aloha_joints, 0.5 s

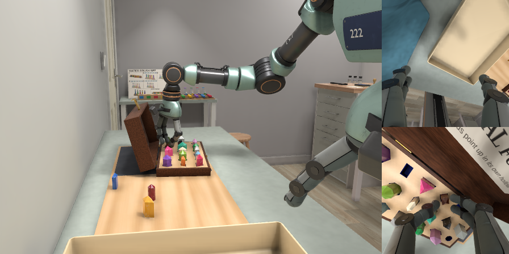R joints 9 46 86 40 -91 51, 465 -531 73, 7 -10 -99, 58 -81 12, 19, tips 0 -19 146, 12 17 147, -12 17 147. L joints 0 47 130 68 -107 156, 364 281 189, 0 -26 -97, 50 -84 22, 126, tips 0 75 145, 12 -74 147, -12 -74 147. Torso joints 763. Base. Camera 566 505 348, -17 -96 -21, -99 17 0
[0.000, 0.829, 2.265, 1.191, -1.870, 2.730, 1.00, 0.000, 0.075, 0.145, 0.012, -0.074, 0.147, -0.012, -0.074, 0.147, 0.149, 0.807, 1.496, 0.706, -1.590, 0.888, 0.15, 0.000, -0.019, 0.146, 0.012, 0.017, 0.147, -0.012, 0.017, 0.147, 0.763, 0.000, 0.000, 0.000]

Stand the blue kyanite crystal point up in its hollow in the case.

[0.000, 0.829, 2.263, 1.191, -1.869, 2.729, 1.00, 0.000, 0.075, 0.145, 0.012, -0.074, 0.147, -0.012, -0.074, 0.147, 0.125, 0.744, 1.739, 0.653, -1.732, 0.912, 0.17, 0.000, -0.020, 0.146, 0.012, 0.018, 0.147, -0.012, 0.018, 0.147, 0.763, 0.000, 0.000, 0.000]
